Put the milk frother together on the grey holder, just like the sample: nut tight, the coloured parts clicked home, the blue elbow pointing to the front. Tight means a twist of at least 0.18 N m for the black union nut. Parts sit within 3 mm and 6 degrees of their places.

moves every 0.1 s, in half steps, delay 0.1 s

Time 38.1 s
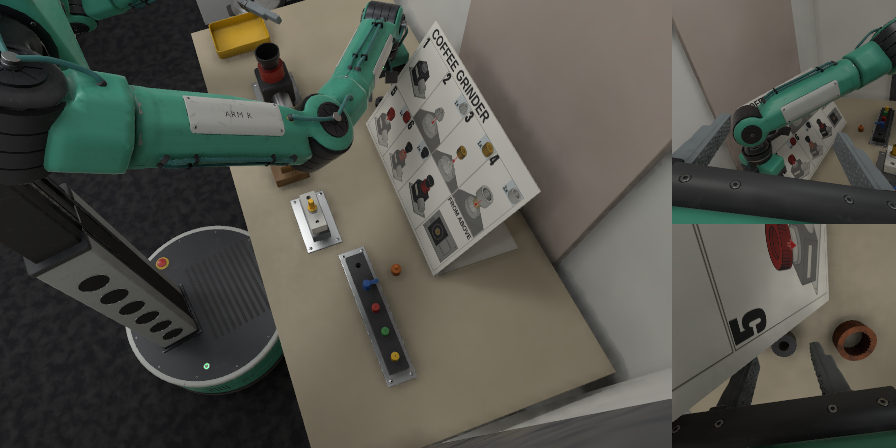C563 R514728447500600500405500469054e480650363 L471655452583507444446536424110e336679482

hold
R498508500
R498520500
R498532500498498502500
R500536498
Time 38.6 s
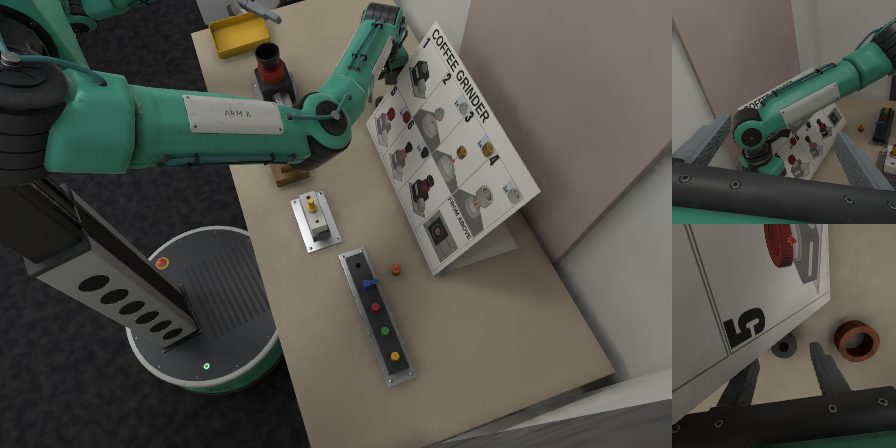C563 R514730447500600500405500469054e479651364 L471655452583507444446536424110e336679482

R500528500500500500500
R500518498
R498506498
hold
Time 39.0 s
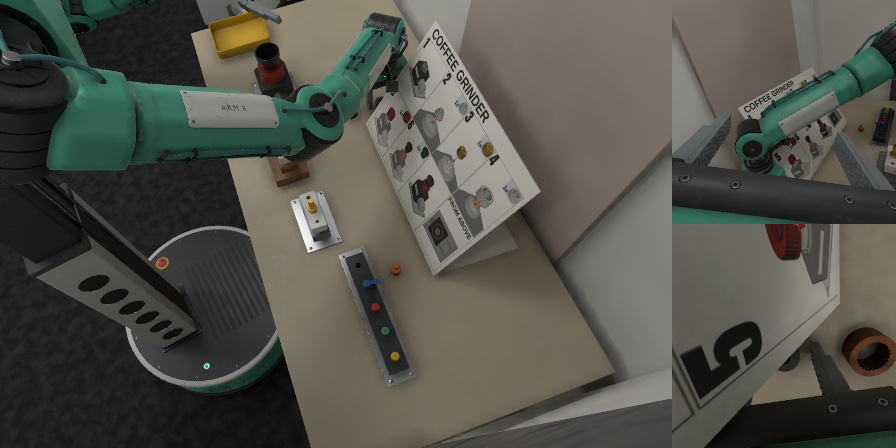C563 R514737448499600499405499468054e476651369 L471655453583507444446536424110e336679482

hold
R498488496
R498478496
R500468496e514490490
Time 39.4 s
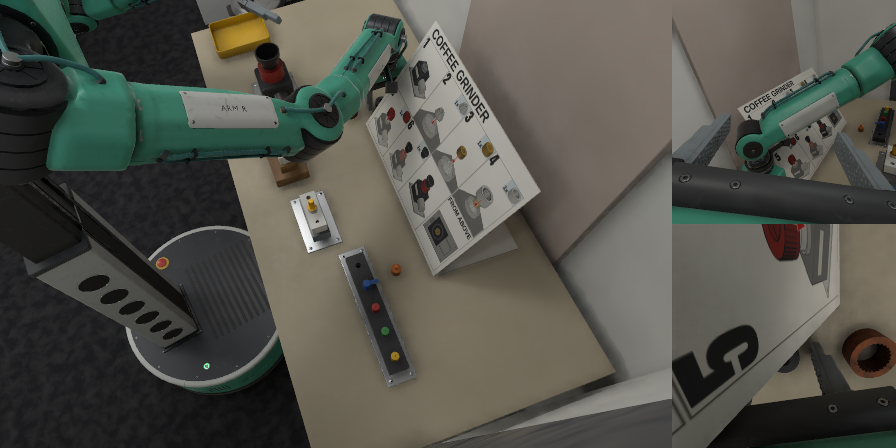C563 R514736447499600499405499468054e477651367 L471655453583507444446536424110e336679482

R498464496502500498500e518488486
R500466496e514492488
R498476496e508494496
R498486496
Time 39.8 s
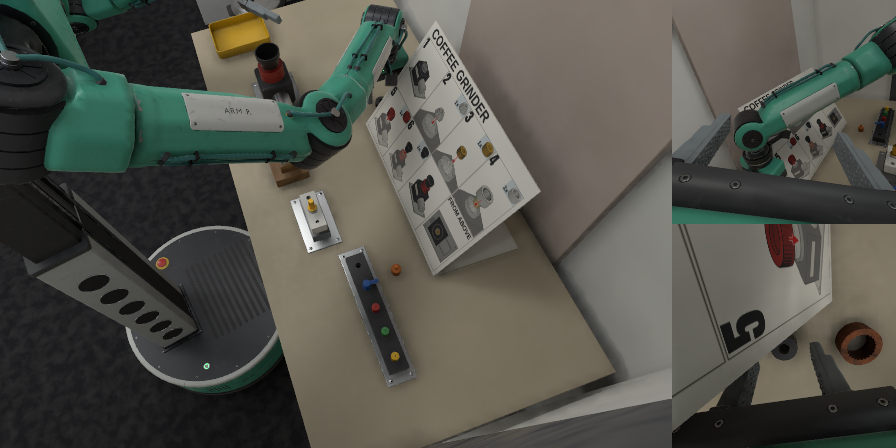C563 R514730447501600500405501468054e480650364 L471655452583507444446536424110e336679482

hold
hold
R498506500
R498518500500502500500
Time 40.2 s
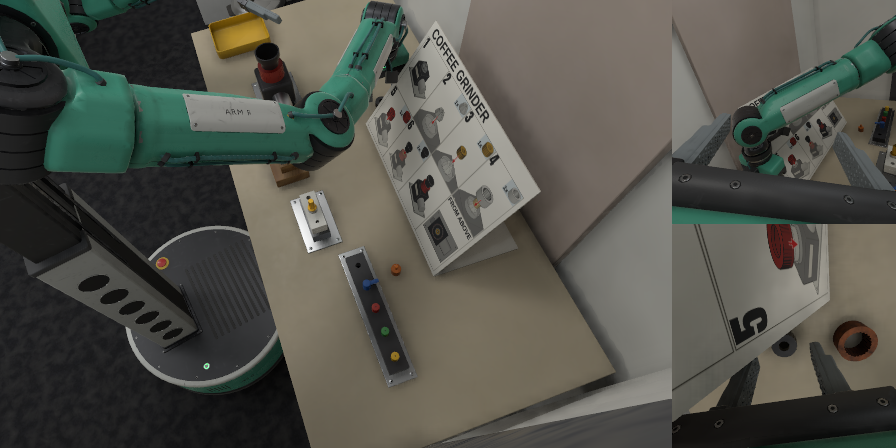C563 R514728447500600500405500468054e481650363 L471655452583507444446536424110e336679482

R498530500
R498536498
R498528498
R500516498
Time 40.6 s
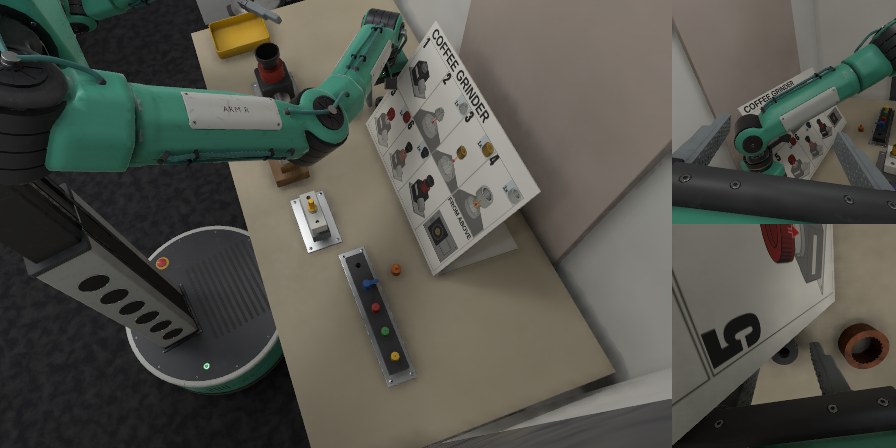C563 R514736447500600500405500469054e478651367 L471655453583507444446536424110e336679482

R500506498
hold
hold
hold
